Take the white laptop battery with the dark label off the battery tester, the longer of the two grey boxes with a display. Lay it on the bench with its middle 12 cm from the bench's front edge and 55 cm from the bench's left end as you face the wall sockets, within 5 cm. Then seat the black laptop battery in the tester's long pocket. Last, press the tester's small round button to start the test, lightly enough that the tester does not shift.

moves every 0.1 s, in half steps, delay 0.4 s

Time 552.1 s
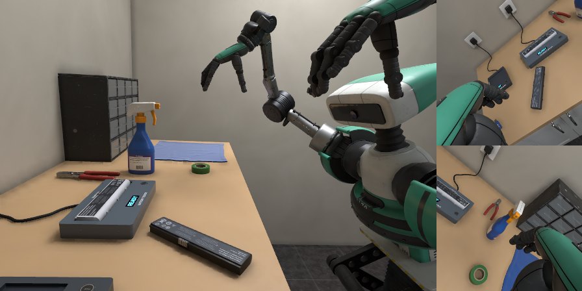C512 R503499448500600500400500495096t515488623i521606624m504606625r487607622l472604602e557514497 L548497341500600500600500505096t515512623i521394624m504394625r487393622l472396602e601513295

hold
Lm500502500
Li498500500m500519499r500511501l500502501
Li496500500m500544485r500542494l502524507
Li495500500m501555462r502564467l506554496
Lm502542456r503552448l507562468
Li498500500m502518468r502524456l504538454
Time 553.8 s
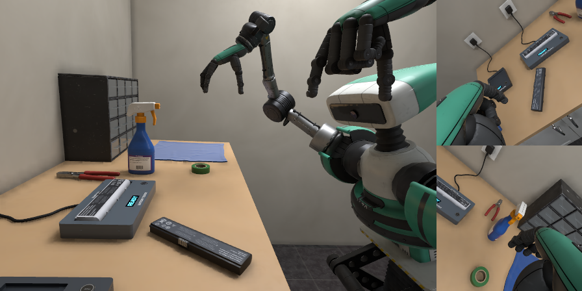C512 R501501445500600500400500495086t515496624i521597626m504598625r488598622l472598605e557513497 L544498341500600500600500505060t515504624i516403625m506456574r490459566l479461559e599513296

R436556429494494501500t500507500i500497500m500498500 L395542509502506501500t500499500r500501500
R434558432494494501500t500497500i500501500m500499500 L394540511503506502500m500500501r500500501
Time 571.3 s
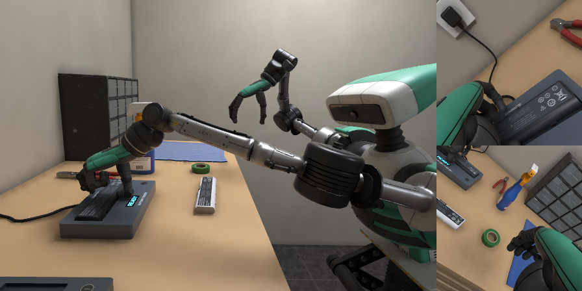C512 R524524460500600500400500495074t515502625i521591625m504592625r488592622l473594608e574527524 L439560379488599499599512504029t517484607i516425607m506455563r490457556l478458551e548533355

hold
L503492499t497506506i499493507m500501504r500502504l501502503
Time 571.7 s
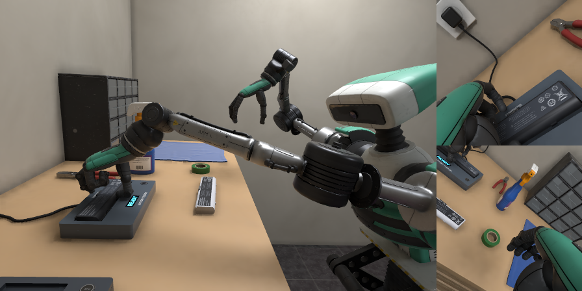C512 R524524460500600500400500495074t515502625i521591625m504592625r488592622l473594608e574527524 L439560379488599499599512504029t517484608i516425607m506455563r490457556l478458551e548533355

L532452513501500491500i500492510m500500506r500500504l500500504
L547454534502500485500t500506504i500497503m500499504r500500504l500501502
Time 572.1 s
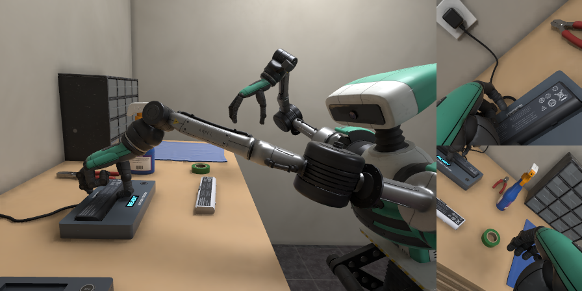C512 R524524460500600500400500495074t515502625i521591625m504592625r488592622l473594608e574527524 L439559379488599499599512504035t515487614i515417616m506456567r490458558l478459553e548532354

L567494573502500475500t501499500r500500502
L561498565502500478500l501500501
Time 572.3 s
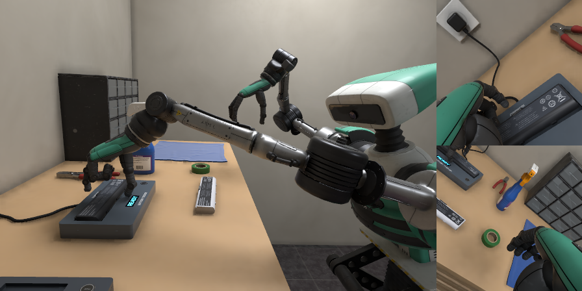C512 R524524460500600500400500495074t515502625i521591625m504592625r488592622l473594608e574527524 L442554380490600499599510505050t514498624i515409625m506457571r490459562l478460556e548530354

L551502554500500481500t499500500r500501501
L543506541500500488500r500501501
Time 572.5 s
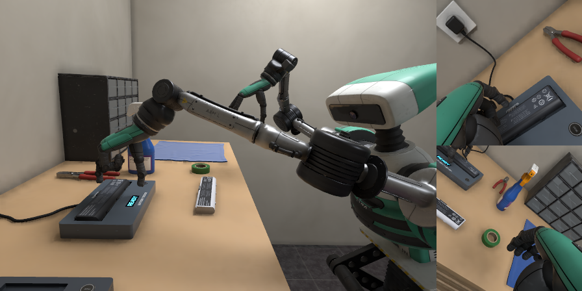C512 R524524460500600500400500495074t515502625i521591625m504592625r488592622l473594608e574527524 L448551385497600500600503505051t515498625i515409625m506456573r490459563l478460557e549527356

L531510529500500493500l500501501
L520510517
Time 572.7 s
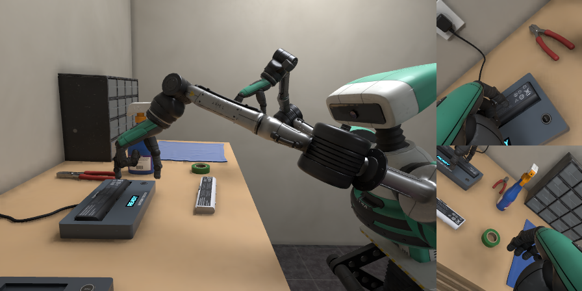C512 R524524460500600500400500495074t515502625i521591625m504592625r488592622l473594608e574527525 L455550393506600501600494505050t516498625i515408625m506456574r490459565l478460558e550525358

hold
L503500502501500498500
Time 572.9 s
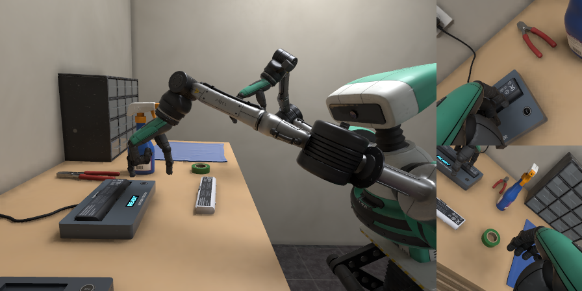C512 R524524460500600500400500495074t515502625i521591625m504592625r488592622l473594608e574527525 L461550399512599501599488505050t515497625i515408625m506456574r490459565l479460558e550524360

hold
hold
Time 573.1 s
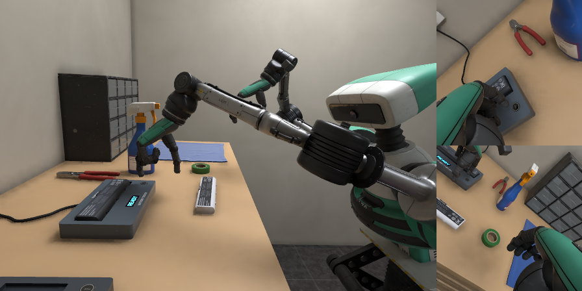C512 R524524460500600500400500495074t515502625i521591625m504592625r488592622l473594608e574527525 L464551402514599501599486505050t515498625i515408625m506456574r490460566l479460559e550524359

L500508500
L500516500
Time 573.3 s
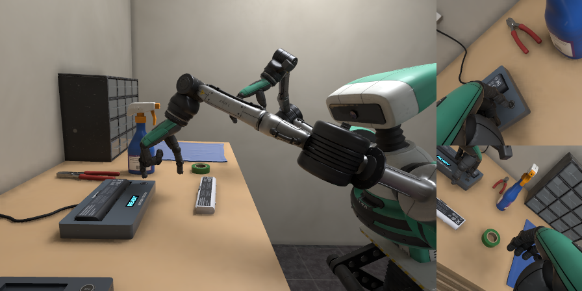C512 R524524460500600500400500495074t515502625i521591625m504592625r488592622l473594608e574527525 L465552403515599501599485506050t515498625i515408625m506456574r490460566l478461559e550524359

L498516499
L498512499
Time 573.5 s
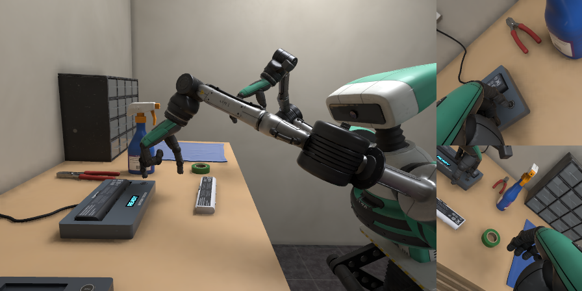C512 R524524460500600500400500495074t515502625i521591625m504592625r488592622l473594608e574527525 L465552403516599501599484506050t515498625i515408625m506456574r490460566l478461559e550524359

L500508500
L502506501
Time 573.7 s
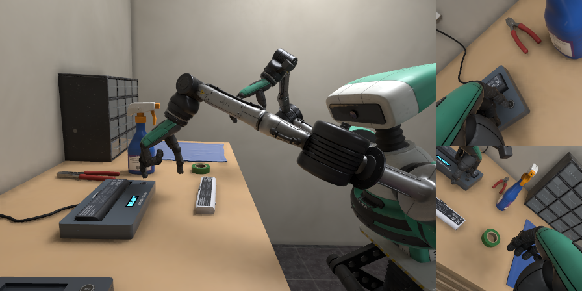C512 R524524460500600500400500495074t515502625i521591625m504592625r488592622l473594608e574527525 L465552403516599501599484505050t515498625i515408625m506456574r490460566l478461559e550524359

hold
Li500501500
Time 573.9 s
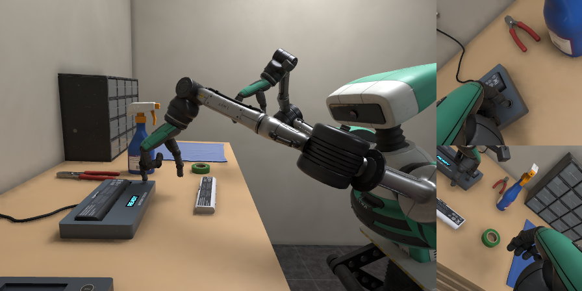C512 R524524460500600500400500495074t515502625i521591625m504592625r488592622l473594608e574527525 L465554403516599501599484506050t515498625i515408625m506456574r490460566l478461559e550525358

hold
L501502498
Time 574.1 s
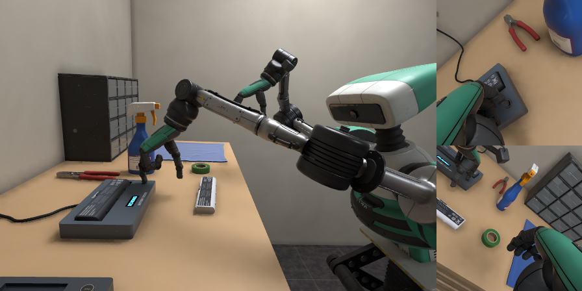C512 R524524460500600500400500495074t515502625i521591625m504592625r488592622l473594608e574527525 L465555403516599501599484505050t515498625i515408625m506456574r490460566l478461559e550526357

Li501501500
hold
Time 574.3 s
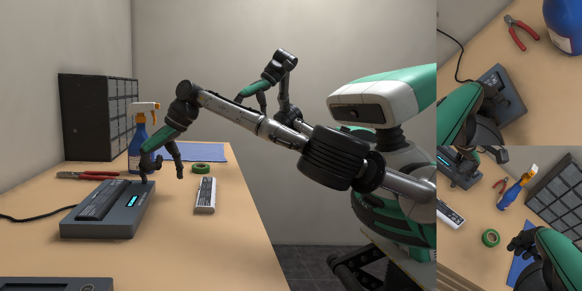C512 R524524460500600500400500495074t515502625i521591625m504592625r488592622l473594608e574527525 L465555403515599501599485505050t515498625i515408625m506456574r490460566l478461559e550526357

L500494500
L500478500
L504454498
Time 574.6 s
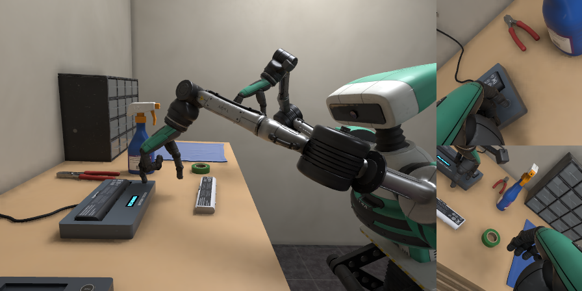C512 R524524460500600500400500495074t515502625i521591625m504592625r488592622l473594608e574527525 L465555403515599501599485505050t515498625i515408625m506456574r490460566l478461559e550526357

L509434494
L523422482
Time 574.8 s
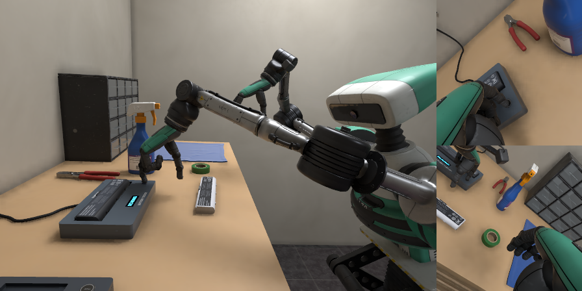C512 R524524460500600500400500495074t515502625i521591625m504592625r488592622l473594608e574527525 L465555403515599501599485505050t515498625i515408625m506456574r490460566l478461559e550526357

L541420465e518456457
L553426451
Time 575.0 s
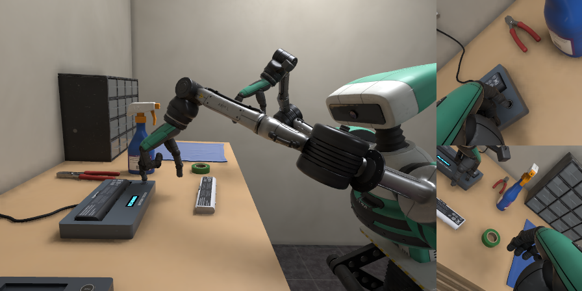C512 R524524460500600500400500495074t515502625i521591625m504592625r488592622l473594608e574527525 L465554403515599501599485506050t515498625i515409625m506456574r490460566l478461559e550525358

L556436445
L552450452
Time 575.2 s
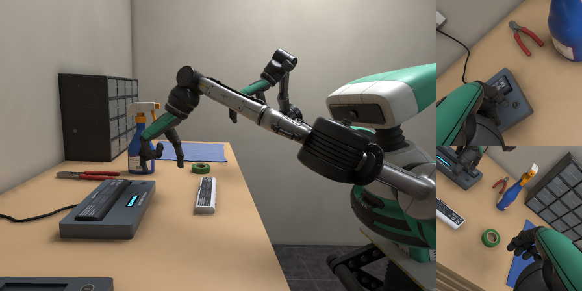C512 R524524460500600500400500495074t515502625i521591625m504592625r488592622l473594608e574527525 L466546402516599501599484505050t515498625i515409625m506456574r490460566l478461559e551523360

L546458461
L536466469
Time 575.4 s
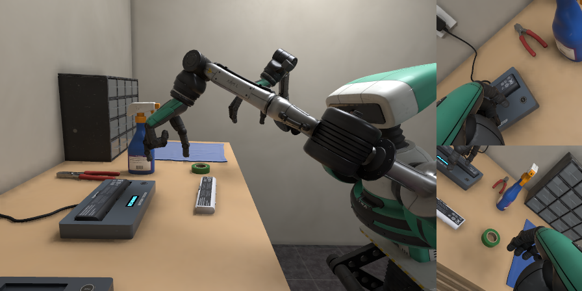C512 R524524460500600500400500495074t515502625i521591625m504592625r488592622l473594608e574527525 L471538398515599501599485506050t515498625i515409625m506456574r490460566l478461559e552519357

L528474475
L517484485
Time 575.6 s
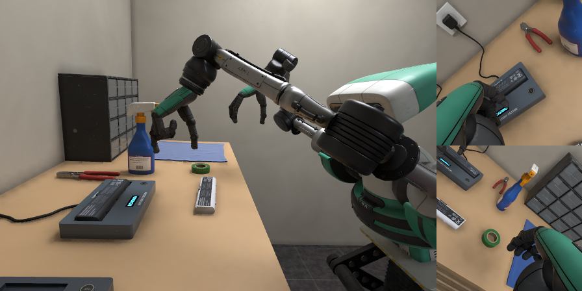C512 R524524460500600500400500495074t515502625i521591625m504592625r488592622l473594608e574526525 L476531393515599501599485506050t515498625i515409625m506456574r490460566l478461559e554515349

L509492494
hold
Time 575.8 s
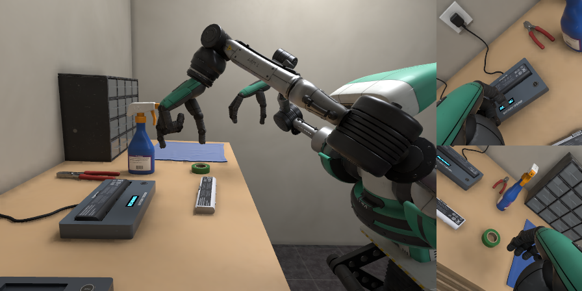C512 R524524460500600500400500495074t515502625i521591625m504592625r488592622l473594608e574526525 L480528389515599501599485505050t515498625i515409625m506456574r490460566l478461559e556514343

hold
hold
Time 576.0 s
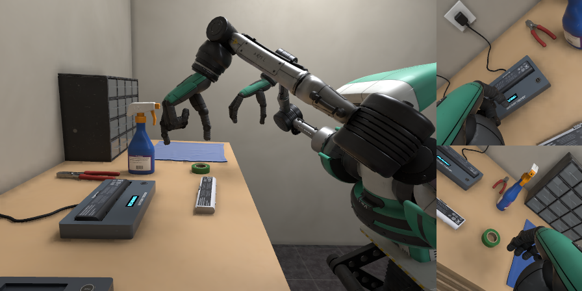C512 R524524460500600500400500495074t515502625i521591625m504592625r488592622l473594608e574526525 L482526387515599501599485506050t515498625i515409625m506456574r490460566l478461559e558513340

hold
hold
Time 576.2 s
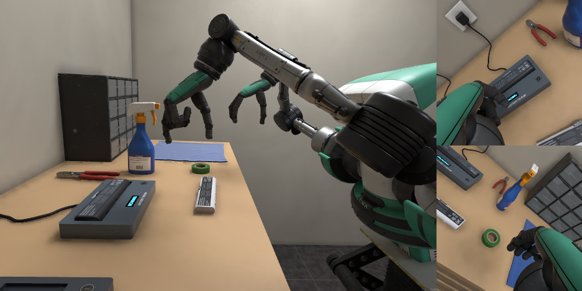C512 R524524460500600500400500495074t515502625i521591625m504592625r488592622l473594608e574526525 L484525386515599501599485505050t515498625i515409625m506456574r490460566l478461559e558512339

hold
hold
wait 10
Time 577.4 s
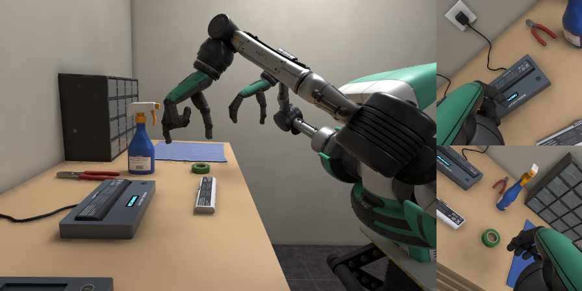C512 R524524460500600500400500495074t515502625i521591625m504592625r488592622l473594608e574526525 L483525386515599501599484505050t515498625i515409625m506456574r490460566l478461559e558512339

hold
hold
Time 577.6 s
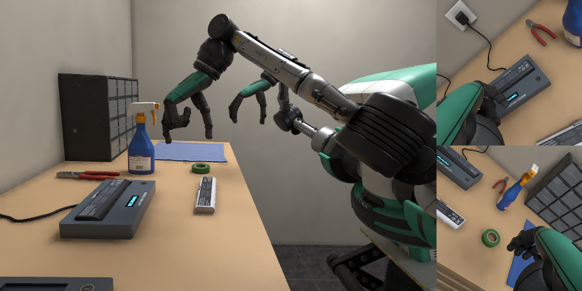C512 R524524460500600500400500495074t515502625i521591625m504592625r488592622l473594608e574526525 L483525386515599501599484505050t515498625i515409625m506456574r490460566l478461559e558512339

done
